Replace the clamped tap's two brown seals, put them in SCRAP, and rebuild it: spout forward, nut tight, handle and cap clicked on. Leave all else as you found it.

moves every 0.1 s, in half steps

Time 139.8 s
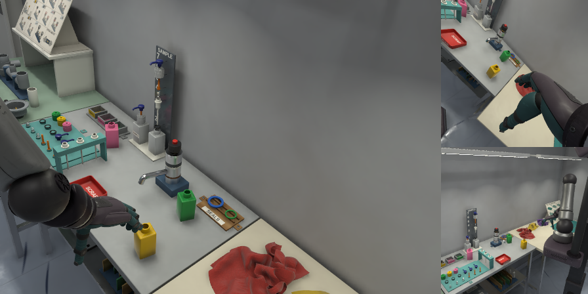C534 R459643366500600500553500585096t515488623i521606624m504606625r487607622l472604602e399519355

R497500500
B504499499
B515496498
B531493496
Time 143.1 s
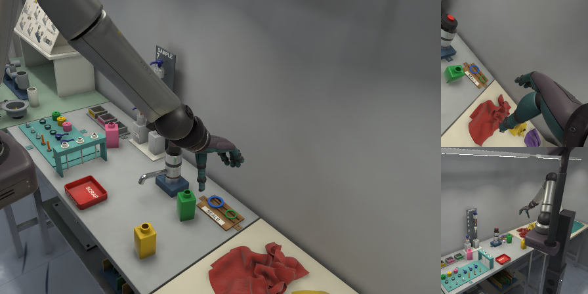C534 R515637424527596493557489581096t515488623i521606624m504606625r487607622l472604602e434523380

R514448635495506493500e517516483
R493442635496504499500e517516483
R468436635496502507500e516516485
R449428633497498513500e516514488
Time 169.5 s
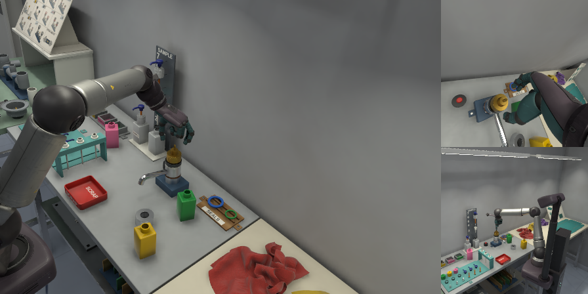C534 R482663495500600500600500497061t515509625i524585625m506585625r490540566l478539559e429597409

R502584504e530522521
R499580499t500504500i500495500m500495500e522516514
R499564499e518514513
R500550497i500495500m500495500e513510509
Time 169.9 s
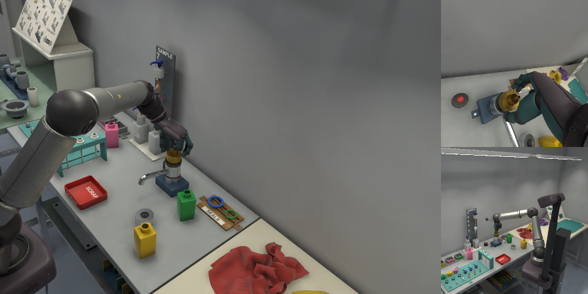C534 R482675496499600500600501495057t515510625i524583625m506582625r490540566l478539559e433600412

R499530499t500504500i500495500m500495500e507508507
Ri500495500m500495500e504504504
Rt500504500i500495500m500495500
Rt500504500i500499500m501500500
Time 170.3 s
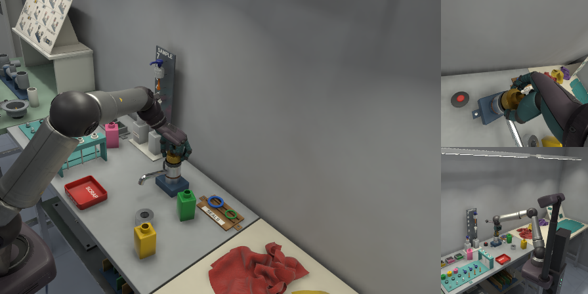C534 R482680496500600500600500495046t515516625i524577625m507578626r490540566l478539559e434601413

Rt500504500i500501500m500501500
Rt500503499i500498500m500497499
Rt500509498i499493499m500492498r500501498l501500498
Rt501515497i499490498m500489497r500500497
Rt501516497i499490498l501500497
Ri499490499m499489498r500500497
R499498499500496500500t502530492i499484497m499483495r500500497l500500498
R500498497501488499500t505546482i498475493m499475491r500500497l500500498
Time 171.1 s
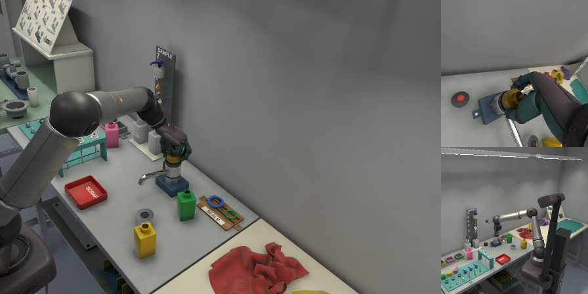C534 R482681496500600500600500495043t515518624i524575625m506576625r490540562l479539556e434601413

R498498496501474499500t506551477i497472491m499472489r500500497l500501498
R498498496500454500500t505552476i497471491m500471489l501501498
R499498499500428500500t504552475m500472488r500501497l500501498e508494440
R499498499500400500500t502552475l500501498
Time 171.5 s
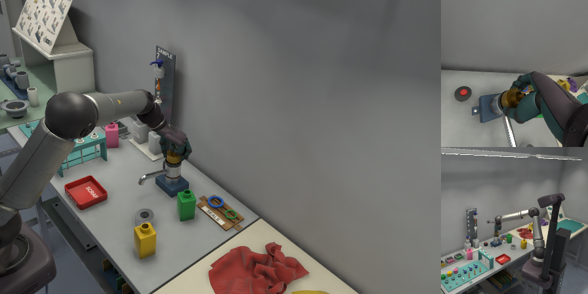C534 R482681496500600500599500516040t521519624i526574625m505574625r490540559l479540553e433599407

R497500500500380500500t499552475e549524399
R497500500500370500500
R499500499501376499500t500552475r499501499l500501499e601586395
R500498497503394500500
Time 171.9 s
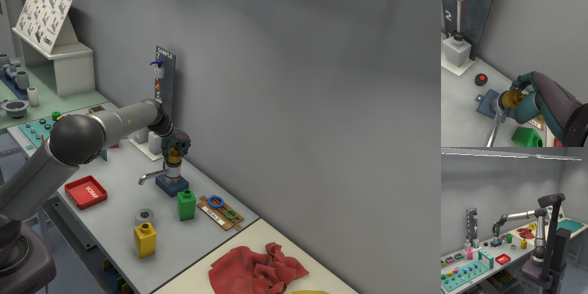C534 R482681496500600498566501575040t517519624i526573625m505575625r490541557l478541552e443605391

R503498497503420500500
R503498497503452500500r500502499
hold
hold
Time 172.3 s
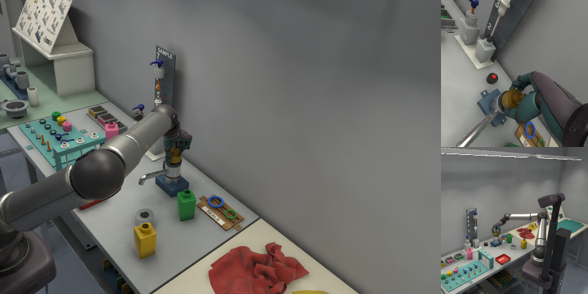C534 R482680496500600500536500593040t516519624i526572625m505575625r490543556l478542551e453617384

hold
hold
R501498499500482500500
R501498499500458500500t502547480i495476493m501475491
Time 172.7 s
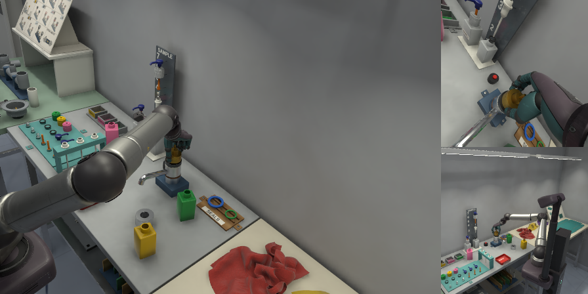C534 R482680496500600500534500594040t516519624i526572625m505575625r490543556l478542551e454618383

R503498500500422500500t500540486i495480495m501479493l500500499e571610496
R503498500500392500500t499532490i495484496m501483494
R503498500500372500500t498526493i495487497m500486496
R503500500501362501500t498524494i496489497m500487496e559626590
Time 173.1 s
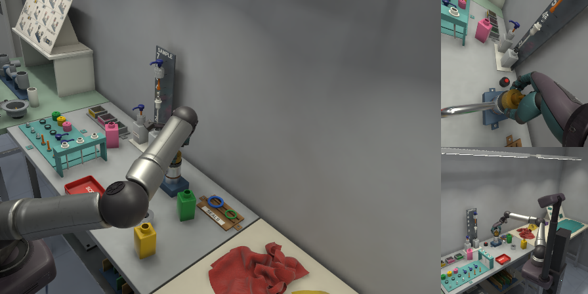C534 R482680496501600499474501597042t516517624i525573625m506575626r490543556l478542550e465636385

R503500500500360503500t497522495i497490498m501489497
R503500500500362503500t497516497i498492498m501492498
R501500501499382501500t498505500i499497500m500497500
R500498500499412501500t499499500i500501500m500501500
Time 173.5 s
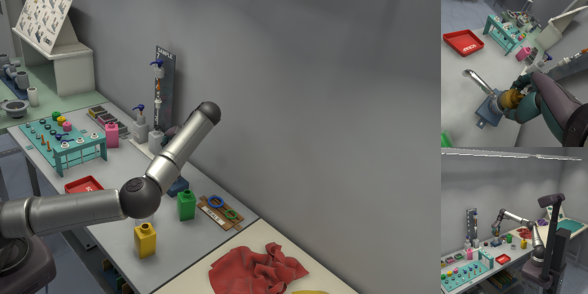C534 R482680496500600501417500555044t518516625i525575626m507576626r490543556l478542550e470648404

R499500499499464501500t499497500i500502500m499503500e496512553
R497500497499514501500t499496499i500503499m500505499
R498500496497566500500t498492499i499508499m500509499r500498504l501498502
R498498496499604499500t498495500i499507500m500505500l501498505e504472384
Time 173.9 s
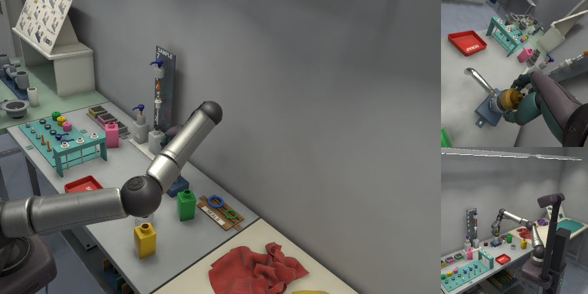C534 R483680496500600500422500563057t516510624i525582625m506583625r490542558l478541551e470649406

R497498497500628500500t499499500i499503500m500502500r500498507l500498504
R496498499500638500500m500499500r500500504l500499506e473424377
R496498499501640501500t500502500r500500502
R494500500503640500500r500500502l501500504
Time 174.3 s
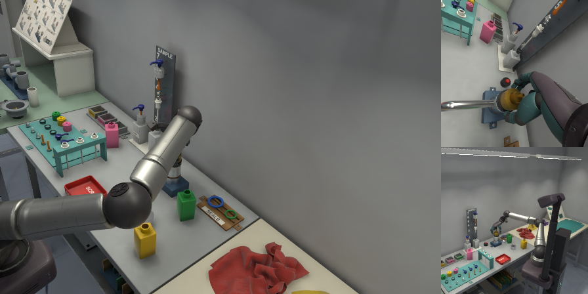C534 R483680496500600499477502597057t516510624i524583625m506583625r490541562l478539557e467638386

R496500499503636500500r500500502e402338478
R496502499503632500500r500500502
R496502499501630499500r500500502e371342564
R497500500501630499500
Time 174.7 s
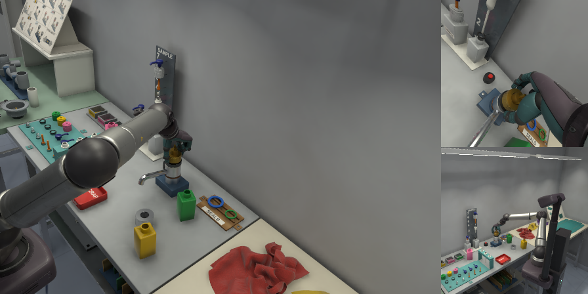C534 R482681496499600499557502582057t516511624i524583625m506583625r490541565l479539559e450612387

R500496497501634499500r500499501e386404610
R501492499503638497500t499503500i500497500m500498500r500499501
R503492497501642496500t499506500i500494500m500495500e449480618
R501492499501642496500e479508620
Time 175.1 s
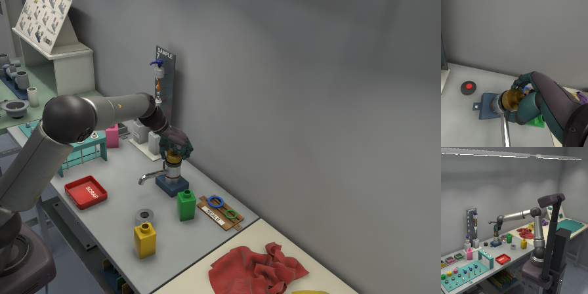C534 R482681496498600500596501529052t515513624i524580625m506581625r490540566l479540559e434599404

R499494499500624497500t500505500i500495500m500495500e499526606
R499496499499600499500t500499500i500495500m500495500
R497498497497552500500m500495500
R497500497497502500500t501503500i500499500m500499500
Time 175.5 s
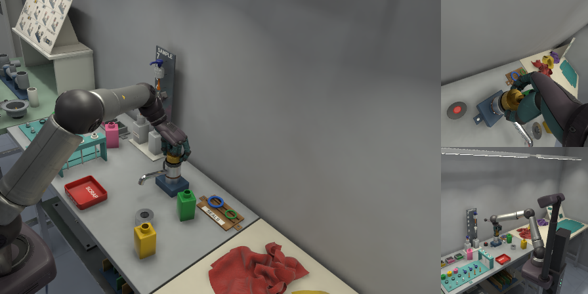C534 R483680496500600501595500470046t514514624i524575625m506576626r490540566l479540559e434603419

R497500497497446500500t501509500i499498500m500497499r500500498l500500499
R496500499500404500500t501515498i499495499m500494498r500500497l500500497e497474419
R497500497500376500500i499493499m500493498
R497500497500364500500t500514498i499491499m500491498r500500497e524494385
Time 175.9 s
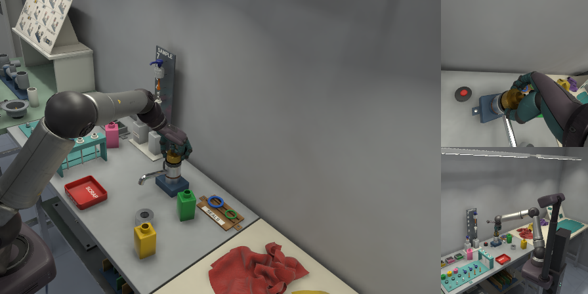C534 R482680496499600500598501520044t516517624i524575625m506576625r490540563l479540557e433599409

R497500497500362500500r500500497l501501498
R499500499500366500500t499514498l501501498e581556385
R499500499503368500500r500500497l501501498
R500498497503370500500l500500498e630634401
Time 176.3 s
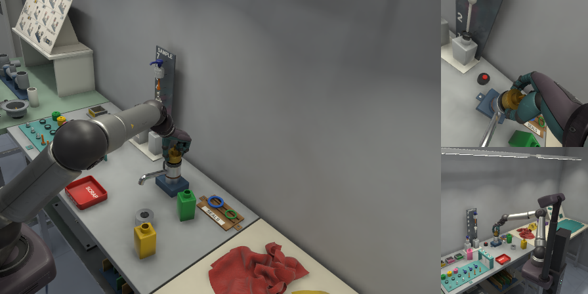C534 R482680496500600498558501581043t514517624i523575625m506576625r490540560l479541554e443605392

R500498497504370501500r500501497l500500498
R501498496504366501500
R503498497503362503500i500493499r500501498l500501498e604672512
R501498499501360501500
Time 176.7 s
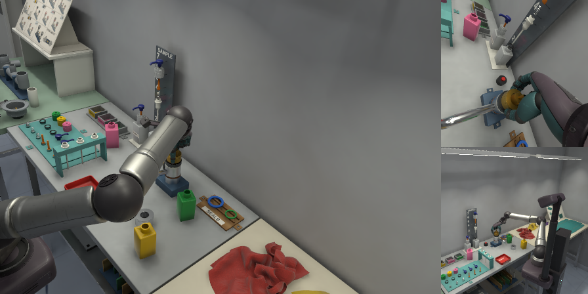C534 R482680496501600499488501599043t516516625i524574625m506575625r490541557l479541552e463630384

R501498499501358501500e557624599
R500500497501358501500t497515497m500493498r499501499
R499500499502366504500t498509499i499496499m500496499r500501499
R499500499500388503500t499501500i500499500m500499500r500500501
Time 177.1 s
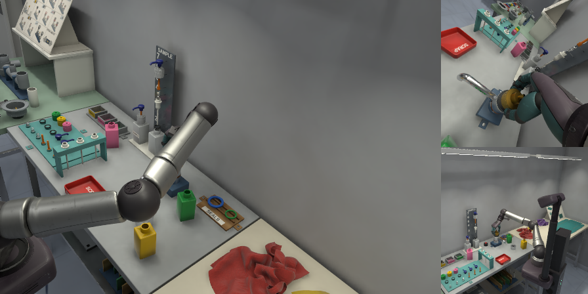C534 R482680496501600500423501564044t517516625i524575625m507576625r490542556l478542551e470647400

R499500499500424503500t500498500i500501500m500501500r500499501
R499500499500478500500t499496500i500503500m500503500e499510534
R500500497499530501500t499494500i500507500m500507500r500500501l500499501
R500498497500580500500t499495500i499507500r500499503l500500503
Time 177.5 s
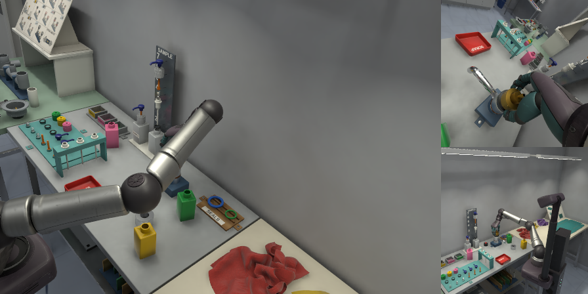C534 R482680496500600500416500555054t516511625i524580626m507580625r490541558l478541552e469649409

R500496497500614500500t499498500i499504500r500499506l500499503e501466375
R497498497500632500500t499501500m500501500l501497504
R496498499503638500500i500499500r500499503l501498504
R496498499503640500500r500500502e441382410
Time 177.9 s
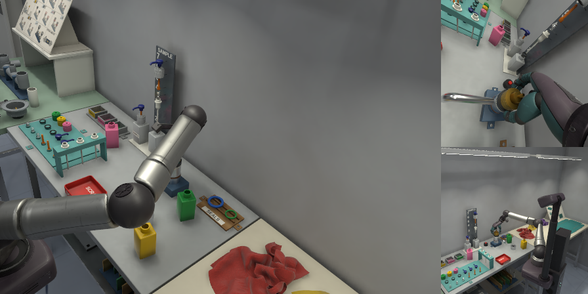C534 R483680496501600498473502596057t515511625i524583626m507583625r490539564l479539557e468640389

R496500499503638500500r500500502l500500502
R496500499503634500500l500500502
R496500499503630500500r500501501e375332539
R497500500501630499500r500501501
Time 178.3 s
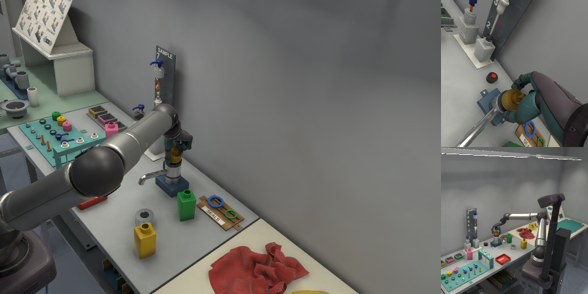C534 R482681496499600498546502589056t515511625i524582626m507583625r490540565l479539559e453616385

R499498499501632499500e374378600
R500494500503636497500
R501492499503638497500t500504500i500495500m500495500e426458614
R501492499501640496500e459490616
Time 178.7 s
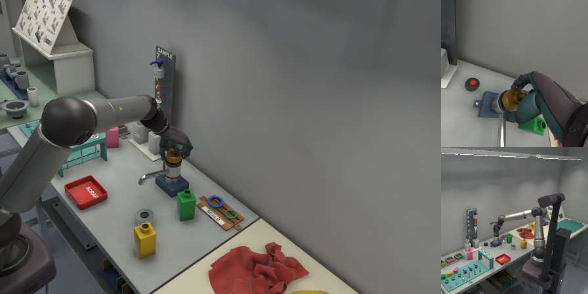C534 R482681496498600500594502533052t515513625i524580626m507580626r490540566l479539559e434599402

R501492499501638496500t500504500i500495500m500495500e489518615
R499494499500618497500t500504500i500494500m500495500
R496498499499592499500t500504500m500495500
R496500499497556500500t500499500i500499500m500498500
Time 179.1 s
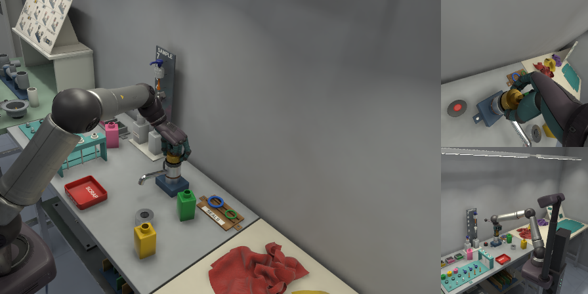C534 R483680496500600501597500475046t515515625i524575626m507576626r490540566l479539559e433602418

R496500499497528500500t500505499i499498499m499497499
Rt501510498i499495499m499494498r500500497l500501498
Rt501515498i499492499m499492498l501500497
Rt501513498i499492499m500492498l501500497
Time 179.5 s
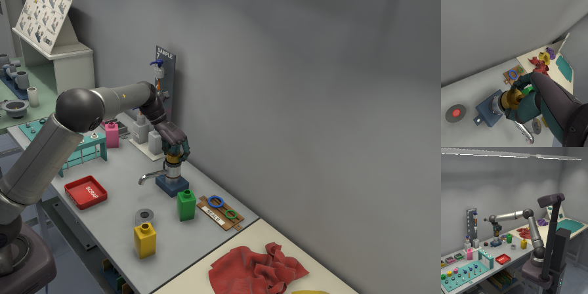C534 R482680496500600500593500463044t515517624i524575626m506577626r490540563l479539557e433603421

Rt500513498i499490499m500490498r500500497l501501498
R497500497500490500500t500513498l500500498
R497500497500470500500r500500497l500500498
R497500497501438501500i499491498r500500497l500500498e498480448
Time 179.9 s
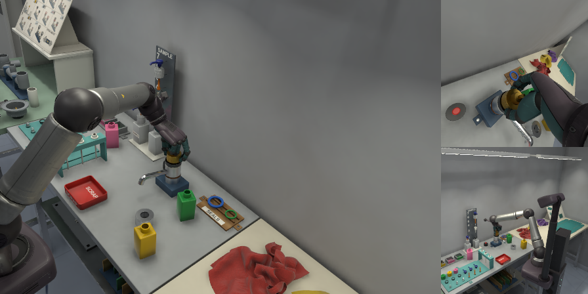C534 R482680496501600500596499471043t516517624i524575626m506576626r491540560l479539555e433603420

R499500499500404503500
R499500499499378501500t499514498m500492498r500501497l500501498
R496500499500364500500e516490389
R496500499500362500500
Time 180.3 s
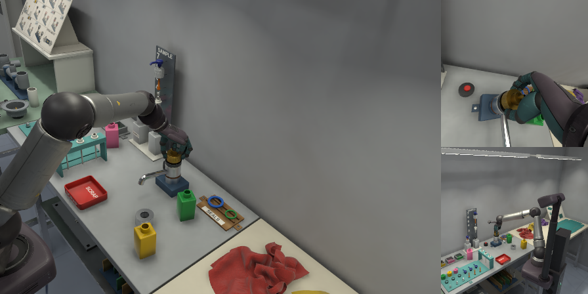C534 R482680496499600499594501534043t515516624i524574625m506575626r491541557l479540552e433599406

R497500497501364501500i499492499r499501499l500501499e575546382
R497500497503366500500e606584386
R498500496503368500500
R500498497503370500500r500501499l500501499e635656420
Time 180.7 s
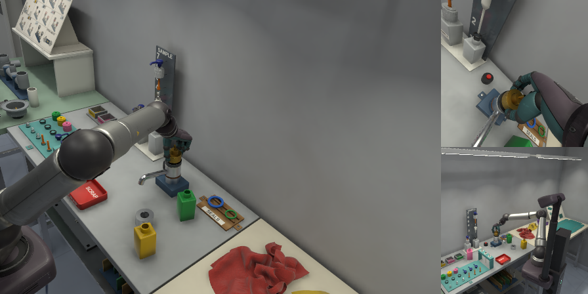C534 R482680496500600498546502589043t514516624i524574625m506575625r490542557l478541552e447609389

R500498497503366500500
R501498496504362501500
R501498496503358503500e588660546
R501498499503358503500
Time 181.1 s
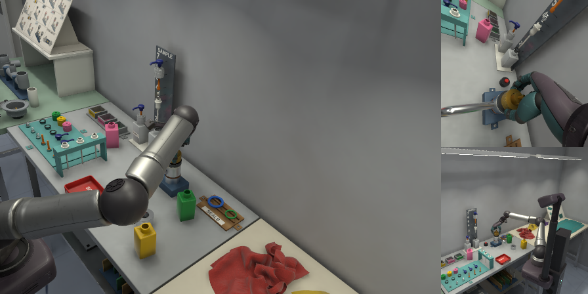C534 R482680496500600499473501596043t516516625i524574626m507575625r490542556l478542551e465635385

R501500499501356501500
R501500499501362501500t499511499i500495499m500495499e514568641
R500500497503382503500t499503500i500498500m500499500
R500500497503416503500t499498500i500501500m500501500
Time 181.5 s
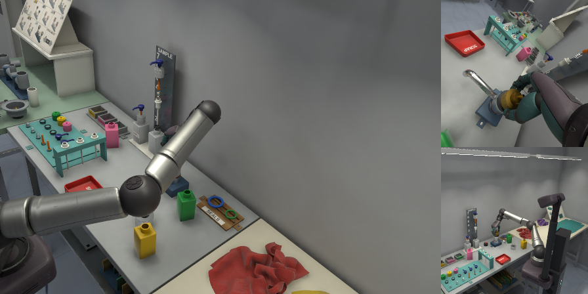C534 R482680496500600500416500555045t517515625i524575626m507576626r490542556l478542551e469648405

R500500497501468501500t499496500i499503500m500503500
R500500497500518500500t499495500i499506500m500506500
R500498497500570500500t499495500i500508500m500507500r500498503l500500503e508486419
R500496497500608500500t499498500i500505500m500504500r500498506l501498505
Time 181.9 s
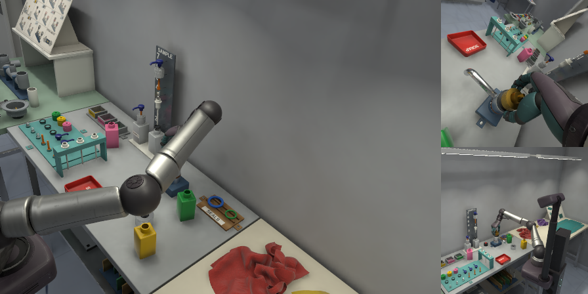C534 R482680496500600499423501564057t516510625i524582626m507582626r490541558l478542552e469648406

R499496499501630499500t499500500l501497506e489448367
R496496499503638500500l500499503
R496498499503640500500t500501500i500499500r500500502l500500502
R496498499503638500500r500500502l500500502e420356442
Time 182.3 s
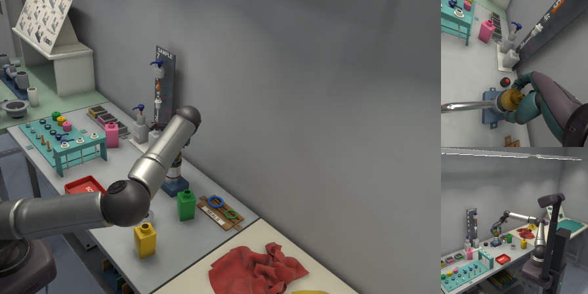C534 R482680496500600498479502598057t515511625i524583626m507582626r490540562l478540557e466636386

R497500500503638500500r500500502
R497500500501636499500r500500502e372328533
R497500500503634497500r500500502l500500501
R499496499503634497500r500500502e367372599
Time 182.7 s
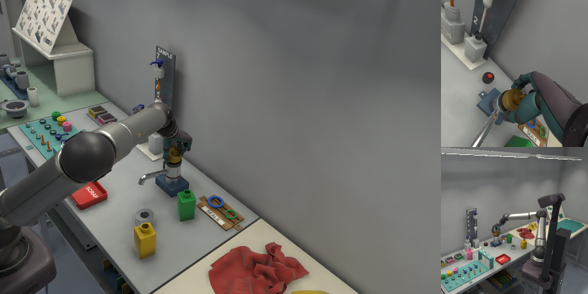C534 R482681496499600498560502580056t515511625i524582626m507582626r490540565l478540559e447609388

R500492497503636497500
R501490499503638497500t500504500i500496500m500495500l501499501e423454614
R501492499501640496500e456488616
R500492500501638496500t500504500i500495500m500494500e486516616
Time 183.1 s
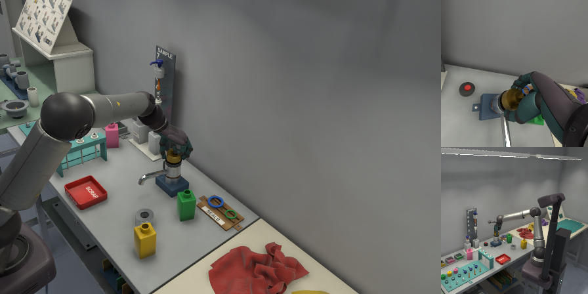C534 R482680496499600500599501515050t515514625i524579626m507578626r490540566l479539560e432598406

R499496499500620497500t500504500i500495500m500494500
R497498500499592499500t500504500i500494500m500494500
R496498499497540500500t500499500i500494500m500499500
R496500499497490500500t500503500i500498500m499497499
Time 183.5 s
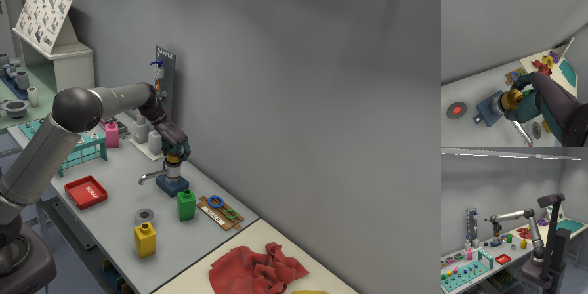C534 R483680496500600500595500470046t515514625i524575626m507577626r490540566l479539560e432602419

R497500497499436499500t501509499i499496499m499494498r500500498l500501498e497482449
R497500497500398500500t501514497i499493498m499492497r500500497l500500497
R497500497500372500500t500514497i499492498m500492497l501500497
R496500499500362500500t499515497i500491498m500491498r500500497l501500497e524496388
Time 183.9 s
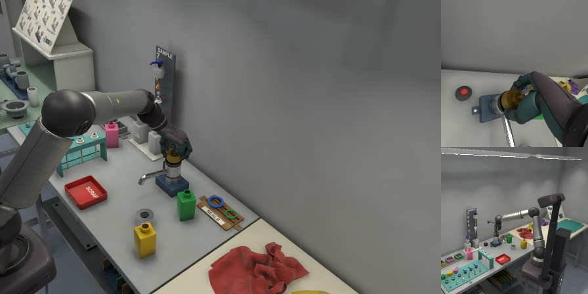C534 R482680496499600500597501523043t517516624i523575625m506575625r490540563l479539557e432599409

R496500499500362500500r500500497
R496498499500366500500r500500497l500500498e589560384
R497498497503368500500t499514498i499491499r500500497l500500498
R500496497503370500500
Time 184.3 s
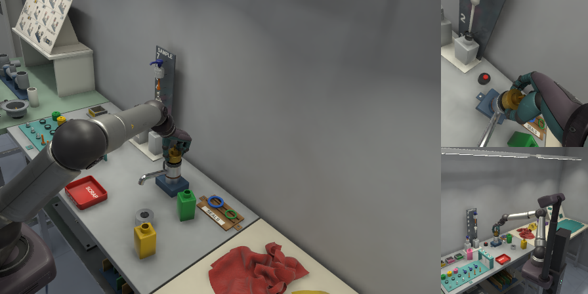C534 R482680496500600498556501583043t515517624i524574625m506575625r490540560l479539554e443605391

R500496497504368501500r500501497l500501498e636666431
R500496497503364500500
R501496496503360503500
R501496496501358501500t500516498r499501498l500501499e579648562
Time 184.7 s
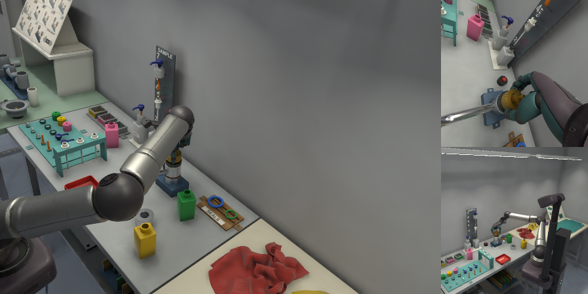C534 R482680496501600499494501600043t515516624i524574625m506575625r491541558l479540553e463631384

R501498499501358501500
R501498499501358501500
R501498499501372501500t499508499i499496499m500496499
R500498500500394503500t499500500i500499500m500499500r501500501e493536628
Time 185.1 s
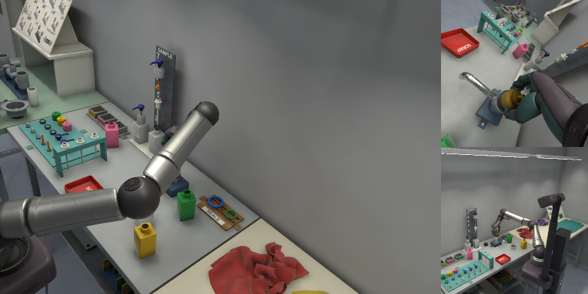C534 R482680496501600500426501567043t517516625i524575626m506575626r490541556l478541552e469646402

R499498499500426503500t499497500i500502500m500502500
Rt498495500i500503500m500504500l500499501
R500498497500482500500t498494500i500507500m500507500r500499502l500499502
Rt499497500i500507500r499499504l500499504
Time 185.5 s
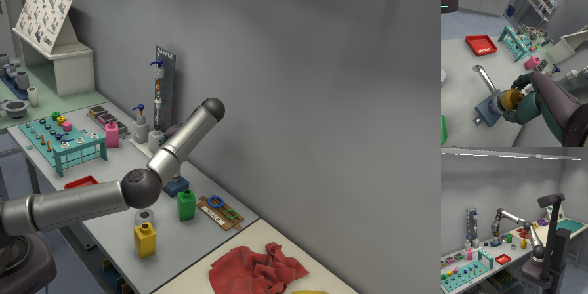C534 R482680496500600500408500540055t516510625i524580626m506581626r491541558l478540553e468649413

R499498499i500504500l500499503
Rt500501500
R497498500500504500500r500501504l500500502
R499498499500520500500
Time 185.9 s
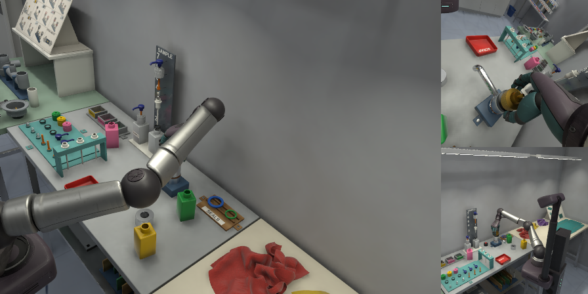C534 R482680496500600500408500540057t515511625i524583626m506583626r490541563l478540556e468649413

R499498499500542500500l501500502
R500498497500578500500r500500502l501500502e510484407
R499498499500608500500
R497498497500628500500r500499501e491448366
